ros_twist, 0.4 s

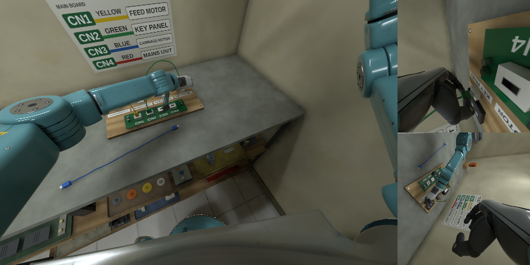R 658 -218 1172, 71 0 -71, 0 100 0, 16, tips 17 25 107, 17 68 108, 7 44 74. L 739 -8 843, 77 18 -61, -23 97 0, 7, tips 19 -31 107, 18 -61 108, 7 -45 63. Base. Camera 181 -11 1250, 56 -8 -83, -15 -99 0

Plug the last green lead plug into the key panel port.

right_twist: {linear: {x: 0.000, y: 0.000, z: 0.000}, angular: {x: 0.00, y: 0.00, z: 0.00}}
right_gripper: {position: 0.016}
right_thumb: {thumb_x: 0.000, thumb_y: 0.000, thumb_z: 0.000}
right_index: {index_x: 0.000, index_y: 0.000, index_z: 0.000}
right_middle: {middle_x: 0.000, middle_y: 0.000, middle_z: 0.000}
left_twist: {linear: {x: 0.008, y: -0.002, z: -0.003}, angular: {x: 0.00, y: 0.00, z: 0.00}}
left_gripper: {position: 0.000}
left_thumb: {thumb_x: 0.000, thumb_y: 0.000, thumb_z: 0.000}
left_index: {index_x: 0.000, index_y: 0.000, index_z: 0.000}
left_middle: {middle_x: 0.000, middle_y: 0.000, middle_z: 0.000}
cmd_vel: {linear: {x: 0.000, y: 0.000}, angular: {z: 0.000}}
